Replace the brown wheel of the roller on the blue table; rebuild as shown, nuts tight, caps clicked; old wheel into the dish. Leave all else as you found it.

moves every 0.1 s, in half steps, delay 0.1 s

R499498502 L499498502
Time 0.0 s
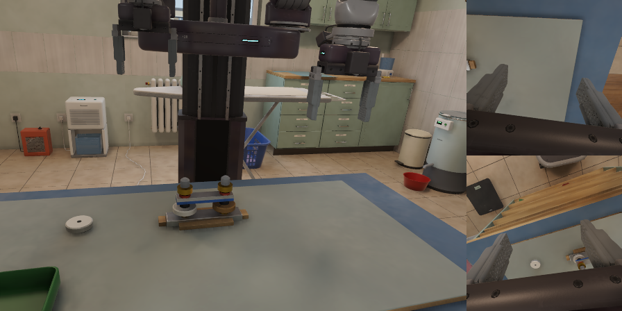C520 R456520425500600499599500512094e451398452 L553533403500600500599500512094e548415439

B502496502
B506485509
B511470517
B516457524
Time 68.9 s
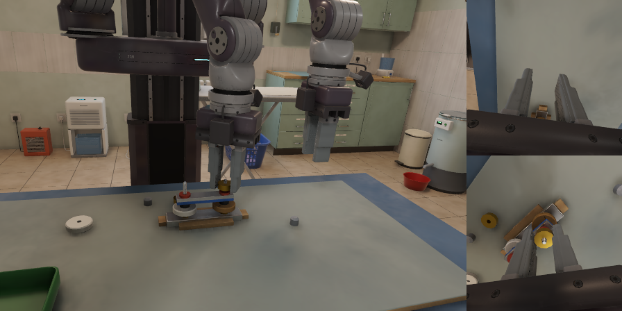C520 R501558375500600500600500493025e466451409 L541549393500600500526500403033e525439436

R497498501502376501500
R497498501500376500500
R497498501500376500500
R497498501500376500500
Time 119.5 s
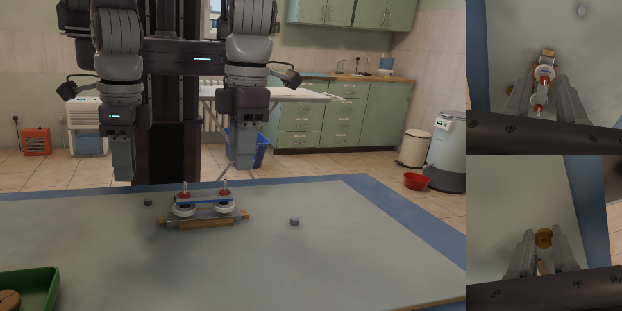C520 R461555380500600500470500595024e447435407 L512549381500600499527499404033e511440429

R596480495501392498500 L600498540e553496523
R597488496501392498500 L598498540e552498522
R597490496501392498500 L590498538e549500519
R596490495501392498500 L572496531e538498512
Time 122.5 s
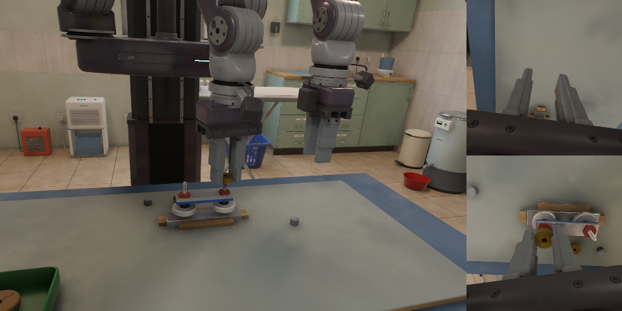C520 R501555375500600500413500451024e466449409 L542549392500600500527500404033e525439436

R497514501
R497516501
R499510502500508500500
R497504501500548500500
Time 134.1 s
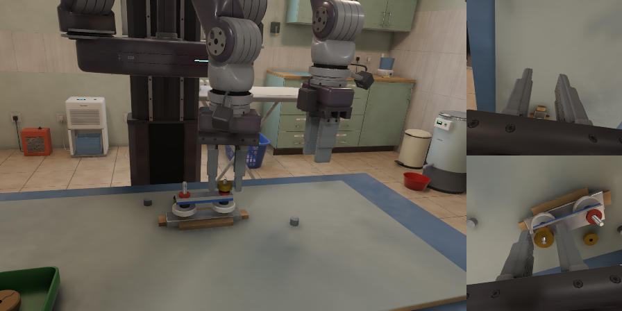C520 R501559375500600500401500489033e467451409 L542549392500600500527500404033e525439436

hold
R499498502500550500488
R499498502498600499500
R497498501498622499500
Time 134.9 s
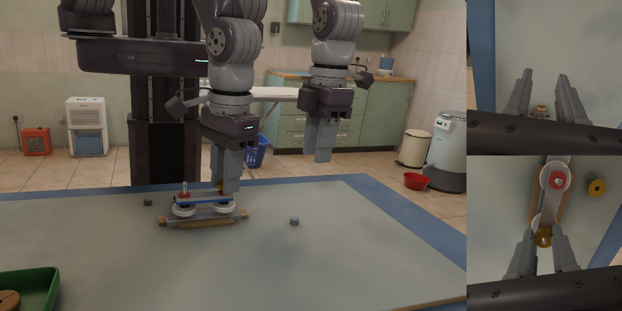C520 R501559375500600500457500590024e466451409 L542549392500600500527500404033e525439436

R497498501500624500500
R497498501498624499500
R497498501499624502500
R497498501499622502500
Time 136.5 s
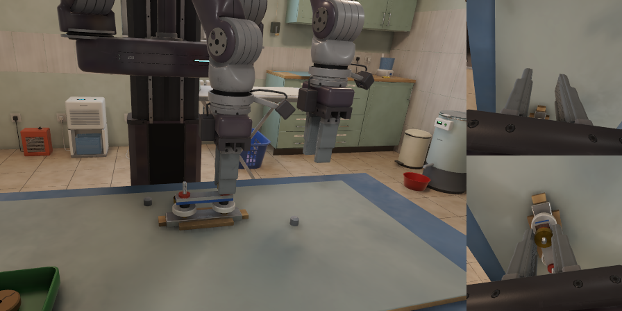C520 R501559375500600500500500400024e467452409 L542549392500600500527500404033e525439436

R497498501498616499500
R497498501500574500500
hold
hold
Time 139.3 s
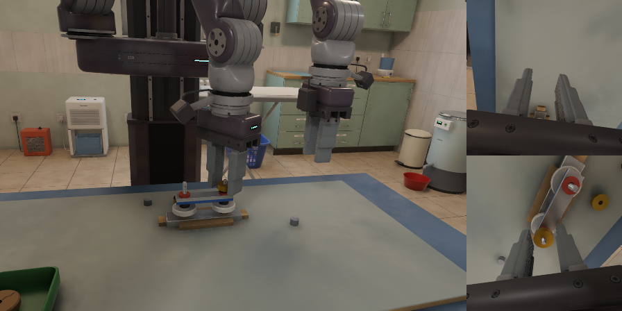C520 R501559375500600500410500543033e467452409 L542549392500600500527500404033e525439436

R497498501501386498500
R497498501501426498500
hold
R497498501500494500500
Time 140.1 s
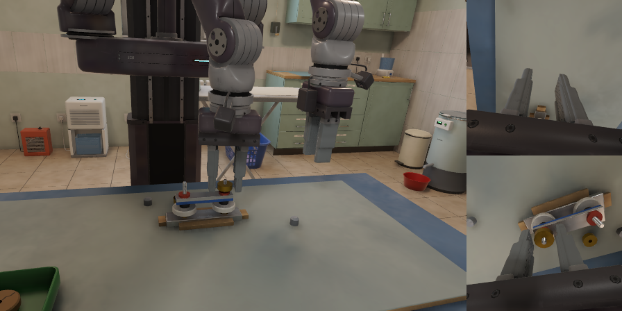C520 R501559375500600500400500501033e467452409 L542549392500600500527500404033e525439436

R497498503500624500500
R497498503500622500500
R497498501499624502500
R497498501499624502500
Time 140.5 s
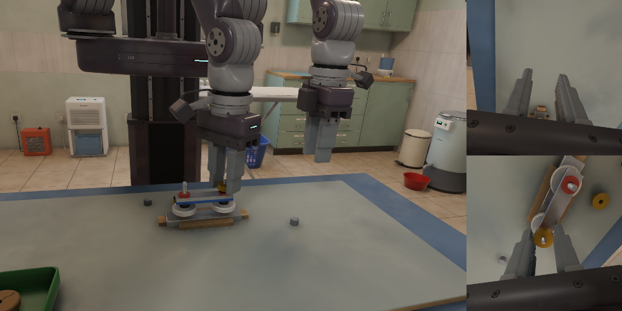C520 R501559375500600500438500579025e466452409 L542549392500600500527500404033e525439436

R497498501500624500500
R497498501500624500500
R497498503499624502500
R497498503499622502500
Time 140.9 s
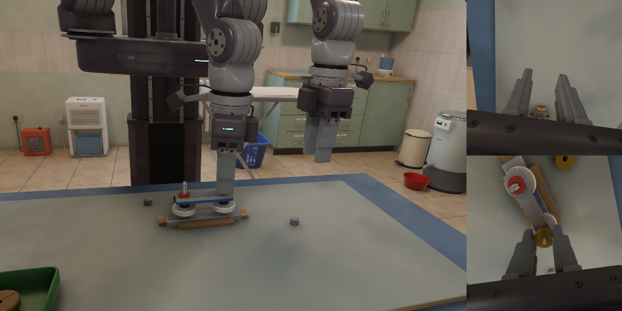C520 R501559375500600500523500597025e466452409 L542549392500600500527500404033e525439436

R497498503499624502500
R497498501498624499500
R497498501498622499500
R497498501500624500500
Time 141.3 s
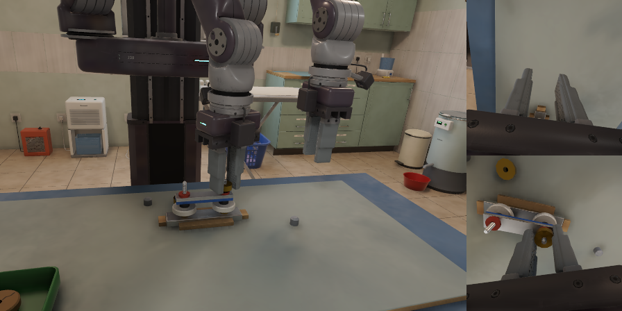C520 R501559375500600500590500543025e466452409 L542549392500600500527500404033e525439436

R497498501500624500500
R497498501499624502500
R497498503499622502500
R497498503499624502500
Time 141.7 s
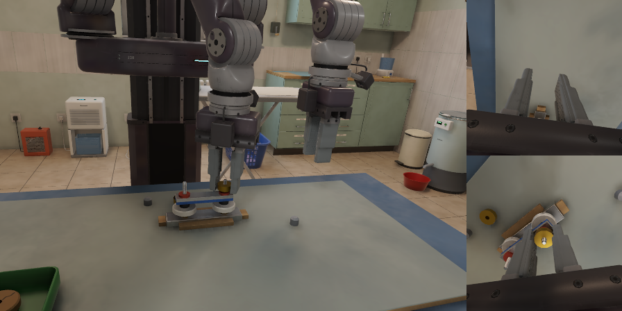C520 R501559375500600500590500457025e466452409 L542549392500600500527500404033e525439436

R498498504500624500500
R498498504500624500500
R498498504499622502500
R499498502499624502500
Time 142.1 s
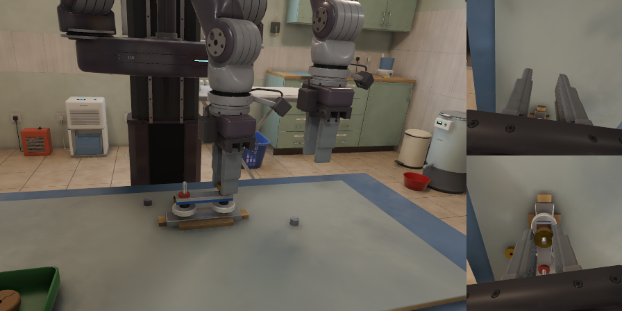C520 R501559375500600500523500403025e466452409 L542549392500600500527500404033e525439436

R499498502498624499500
R499498502498616499500
R499498502498574499500
R497498501500528500500
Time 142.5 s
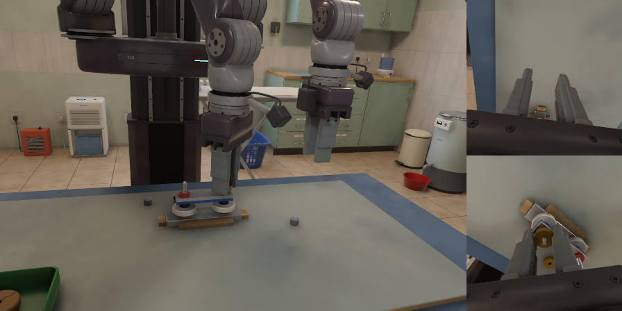C520 R501559375500600500449500414025e466452409 L542549392500600500527500404033e525439436

hold
hold
R499498502500450500510
R499498502500400500508
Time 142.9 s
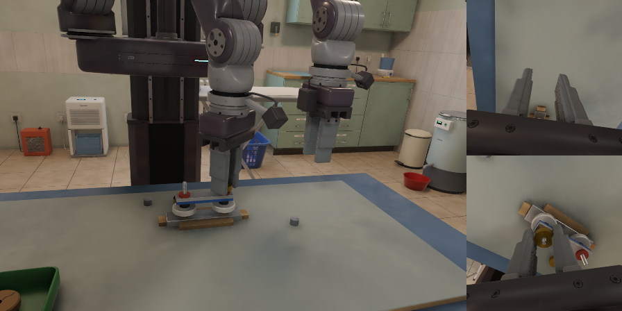C520 R501559375500600501458501409033e466452409 L542549392500600500527500404033e525439436

R497498501500378500500
R497498501501376498500
R497498501501376498500
R497498501501376498500
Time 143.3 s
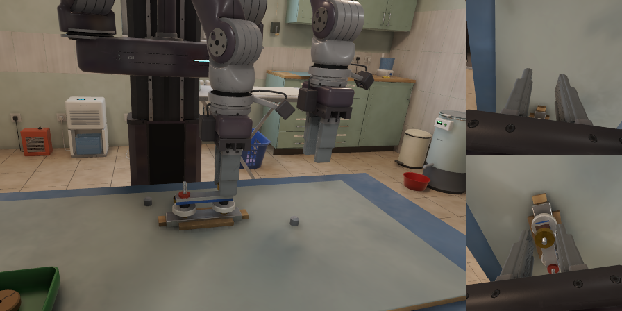C520 R501559375500600500544500410033e466452409 L542549392500600500527500404033e525439436

R497498501501376498500
R497498503500376500500
R497498503500376500500
R499498502502378501500
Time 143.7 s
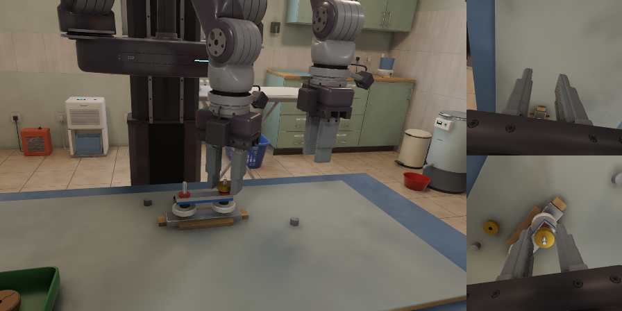C520 R501559375500600500598500479033e466452409 L542549392500600500527500404033e525439436

R497498501503376499500
R497500501501376498500
R497498501501378498500
R497498501500376500500
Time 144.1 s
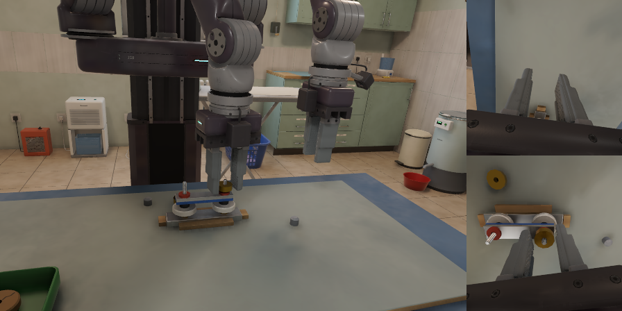C520 R501559375500600500578500563033e466452409 L542549392500600500527500404033e525439436

R497498501500376500500
R499498502500376500500
R499498502500376500500
R497498501501376498500
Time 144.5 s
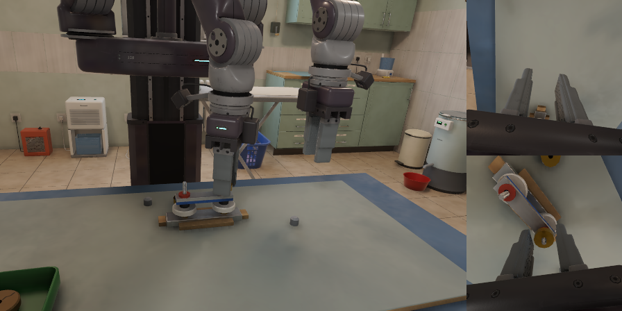C520 R501559375500600500499500600033e467452409 L542549392500600500527500404033e525439436

R497498501501376498500
R497498501500378500500
R497498503500378500500
R497498503500376500500
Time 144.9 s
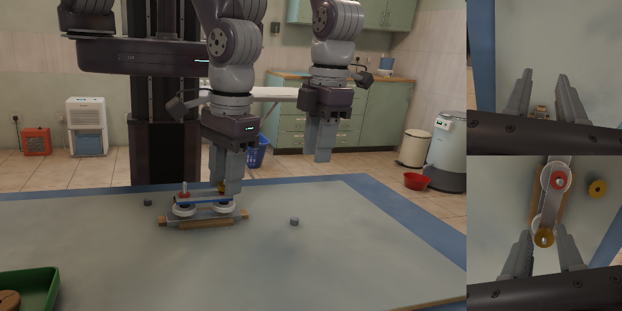C520 R501559375500600500422500562033e467452409 L542549392500600500527500404033e525439436

R497498501501376498500
R497498501501384498500
R497498501500428500500
R497498501500472500500
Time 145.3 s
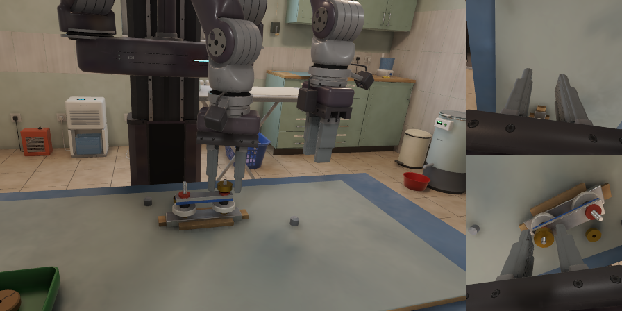C520 R501559375500600500400500491033e466452409 L542549392500600500527500404033e525439436

hold
hold
R499498502500546500467
R499498502500592500500
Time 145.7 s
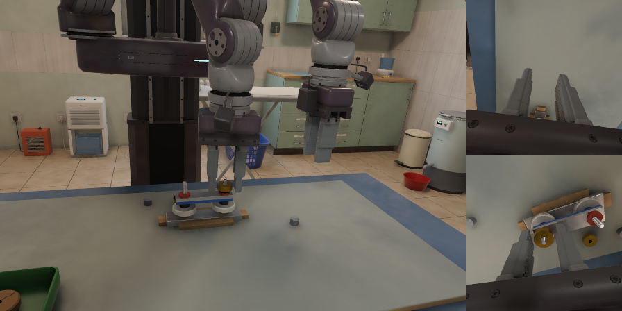C520 R501559375500600500400500500033e466452409 L542549392500600500527500404033e525439436

R497498501497614501500
R497498501497614501500
R497498501500614500500
R497498501500614500500
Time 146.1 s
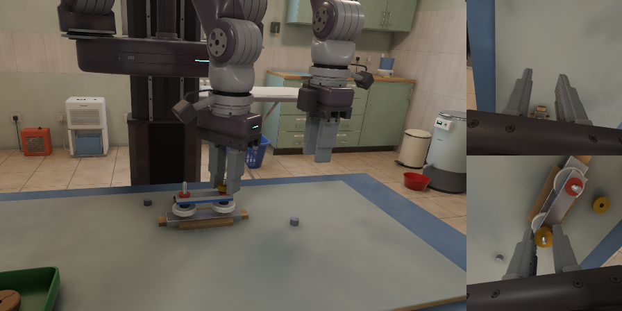C520 R501559375500600500432500573024e466452409 L542549392500600500527500404033e525439436

R497498503499614502500e504498495 Le500502500
R497498503499612502500
R497498501500614500500
R497498501500614500500
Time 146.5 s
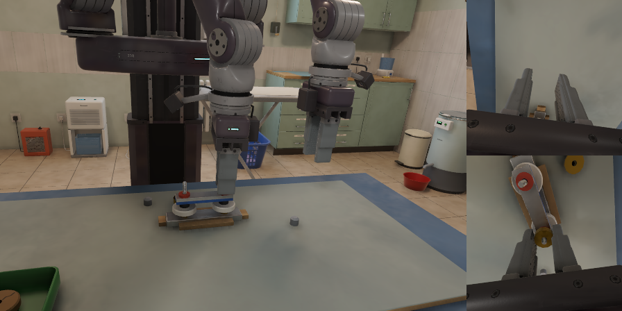C520 R501559375500600500507500600024e467451409 L542549392500600500527500404033e525439436

R497498501500614500500
R497498501500614500500
R497498501499614502500
R497498501499614502500
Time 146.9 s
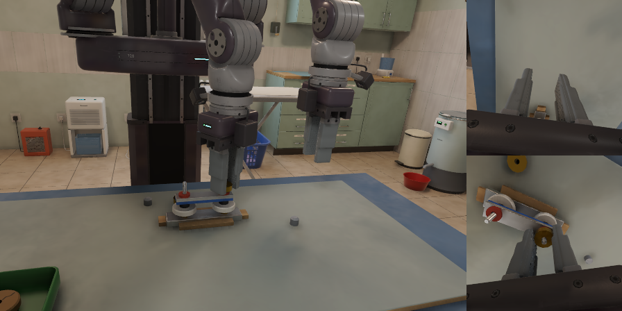C520 R501559375500600501579500562024e467451409 L542549392500600500527500404033e525439436

R497498501497612501500
R497498501497608501500
R499498502497588501500
R499498502500566500500
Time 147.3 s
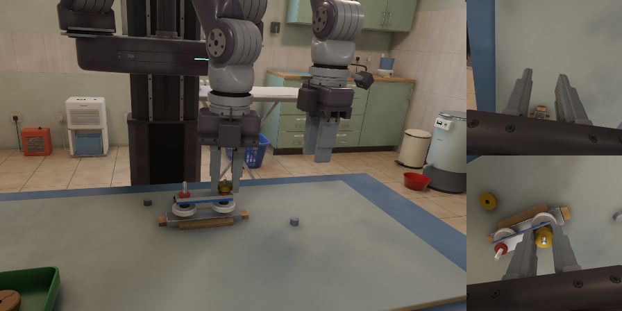C520 R501559375500600500600500492024e467451409 L542549392500600500527500404033e525439436

R499498502500556500500
R497498501500552500500
R497498501500552500500
R499498502499552502500
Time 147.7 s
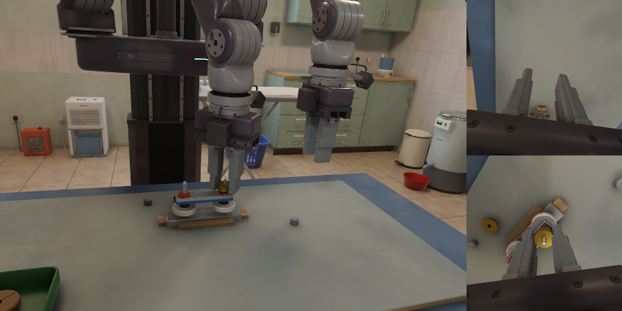C520 R501559375500600501589500454024e467451409 L542549392500600500527500404033e525439436

R499498502499552502500
R499498502498552499500
R499498502498552499500
R499498502500552500500
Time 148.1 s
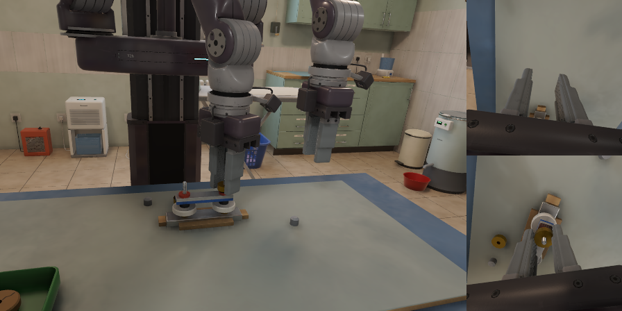C520 R501559375500600500566500425024e467451409 L542549392500600500527500404033e525439436

R499498502500550500500
R497498501500552500500
R499498502500552500500
R499498502500552500500
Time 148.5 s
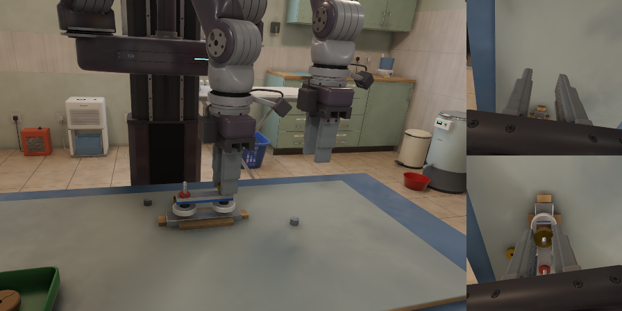C520 R501559375500600500533500406024e467451409 L542549392500600500527500404033e525439436

R499498502498550499500
R499498502498550499500
R497498501500552500500
R497498501500552500500
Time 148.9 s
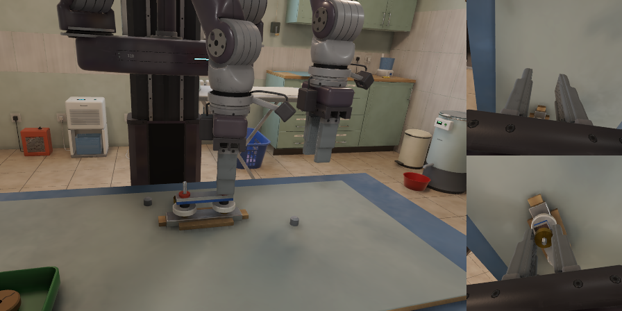C520 R501559375500600500497500400023e467451409 L542549392500600500527500404033e525439436

R497498501500552500500
R497498503500552500500
R497498503500552500500
R497498503500550500500
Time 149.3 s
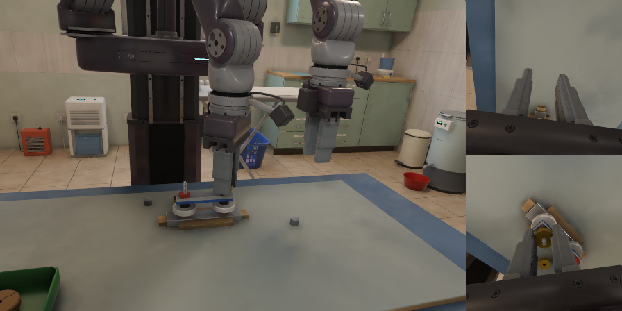C520 R501559375500600500461500408023e467451409 L542549392500600500527500404033e525439436

R497498503500534500500
R497498501500496500500
hold
hold
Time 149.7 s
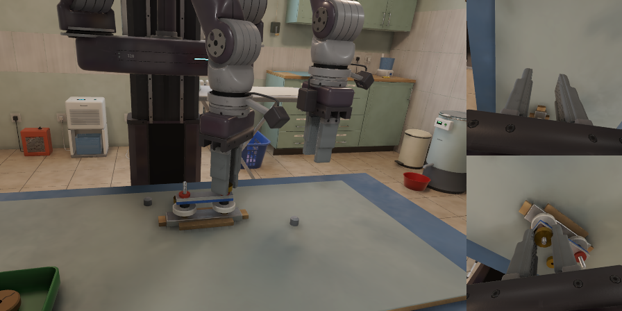C520 R501559375500600500455500411023e467451409 L542549392500600500527500404033e525439436

hold
hold
R499498502500452500510
R499498502501404498509
R497498501501382498500
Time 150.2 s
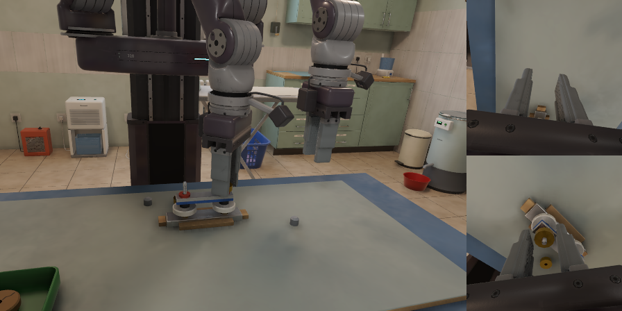C520 R501559375500600500487500401032e467451409 L542549392500600500527500404033e525439436

R497498501501382498500
R497498503500382500500
R497498503500382500500
R497498501501380498500
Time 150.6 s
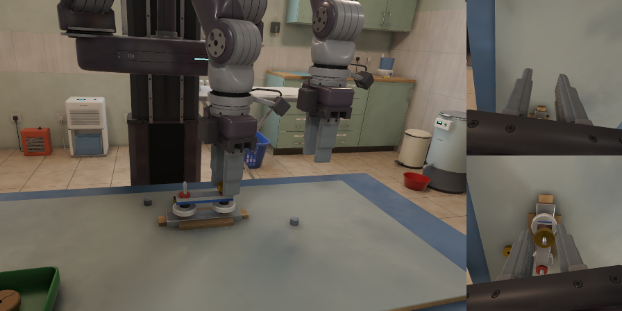C520 R501559375500600500566500425032e467451409 L542549392500600500527500404033e525439436

R497498501501380498500
R497498501500380500500
R499498502500388500500
R499498502500430500500
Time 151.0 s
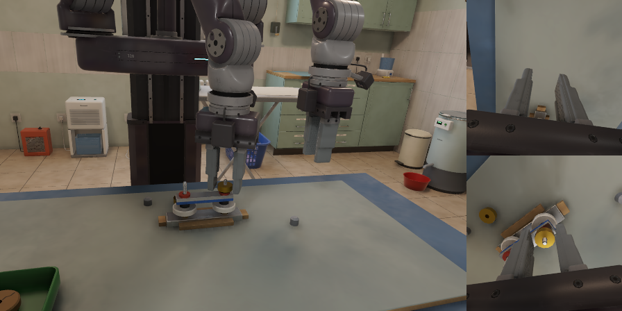C520 R501559375500600500600500500032e467451409 L542549392500600500527500404033e525439436

R497498501500472500500
hold
hold
R497498503500522500468
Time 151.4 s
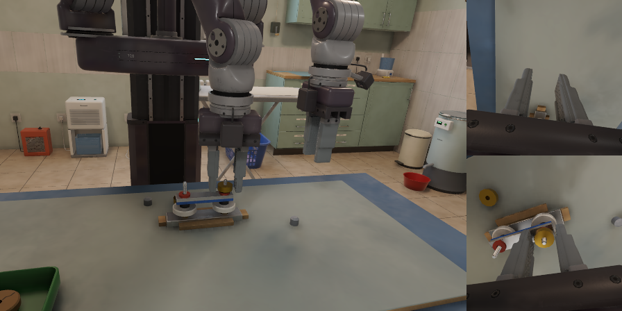C520 R501559375500600500599500513032e467452409 L542549392500600500527500404033e525439436

R497498503500542500500
R499498502500552500500
R497498501500552500500
R497498501500540500500
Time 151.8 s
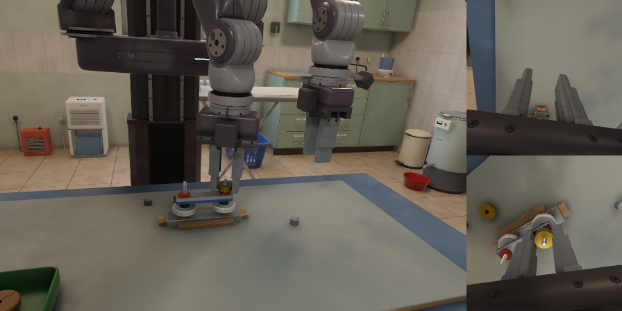C520 R501559375500600501598500480025e467452409 L542549392500600500527500404033e525439436

R497498501500526500500
R497498501500518500500
R497498501500518500500
R497498501500518500500
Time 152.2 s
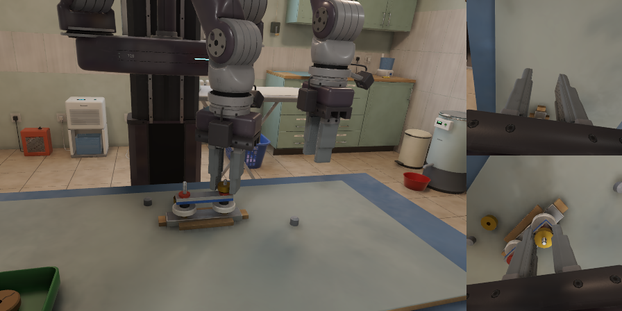C520 R501559375500600501593500464024e467452409 L542549392500600500527500404033e525439436

R497498501500518500500
R497498503500530500500
R497498503500542500500
R497498501500496500500
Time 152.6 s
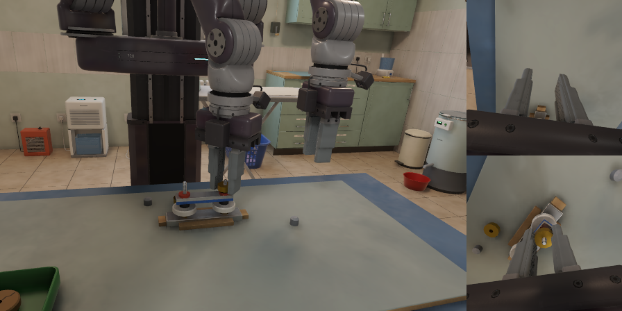C520 R501559375501600501585500447024e467451409 L542549392500600500527500404033e525439436

R497498501500478500500
R497498501
hold
hold
R497498501500526500500
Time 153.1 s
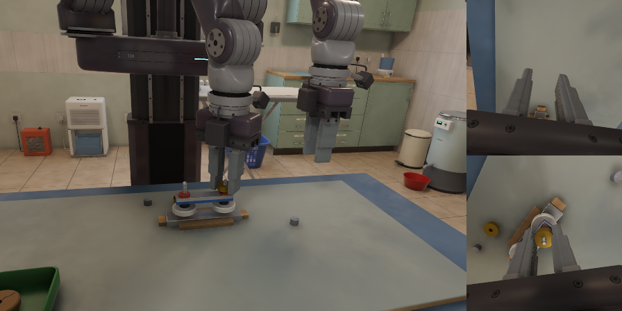C520 R501559375501600501590500455023e467452409 L542549392500600500527500404033e525439436

R497498501500554500500
R497498501500572500500
R497498501500570500500
R497498501500546500500
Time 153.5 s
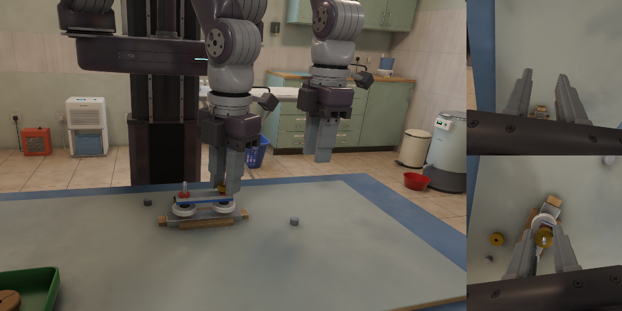C520 R501559375501600501568500427025e466451408 L542549392500600500527500404033e525439436

hold
hold
hold
R499498502500500500512
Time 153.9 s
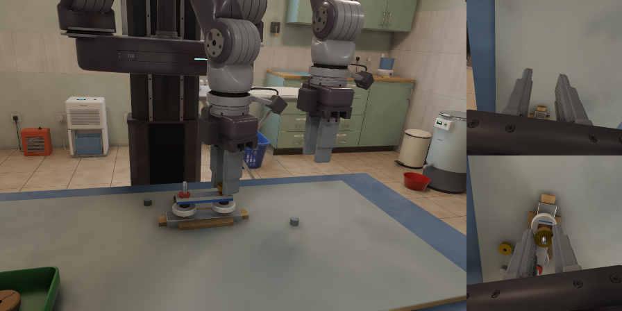C520 R501559375501600501558500418025e466451408 L542549392500600500527500404033e525439436

hold
hold
hold
R497488503498490499500
R497468503498470499500
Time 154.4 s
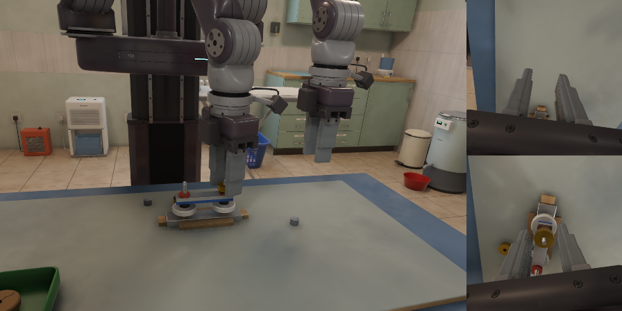C520 R501559375501600501558500419037e466451409 L542549392500600500527500404033e525439436

R486454507500440500500
R470454515500410500500
R450470525500390500500
R436496534500384500500
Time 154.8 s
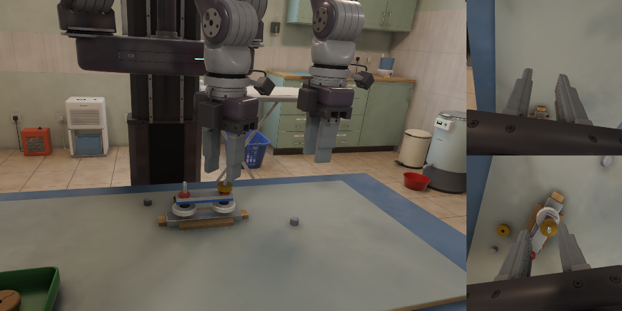C520 R497551377501600500590499457037e462442411 L542549392500600500527500404033e525439436

R428518537502384501500
R428530537501382503500
R439536531500384500500
R455546524500384500500
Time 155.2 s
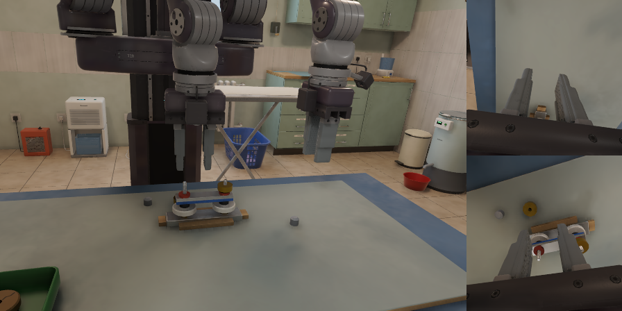C520 R484555384500600500592500539037e458439412 L542549392500600500527500404033e525439436

R470546515500384500500
R485538509500384500500
R494524504500408500500
R497510503500454500500
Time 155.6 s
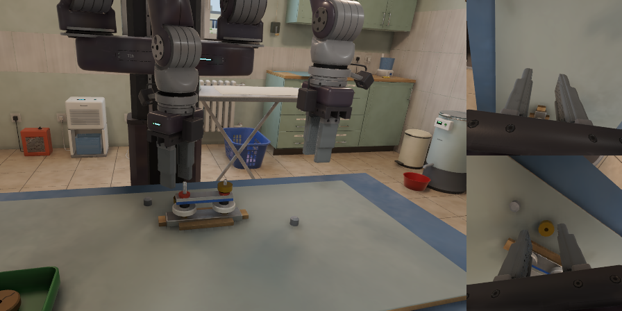C520 R478564387500600500534500594037e459444410 L542549392500600500527500404033e525439436

hold
hold
R499498502500500500500
hold
hold
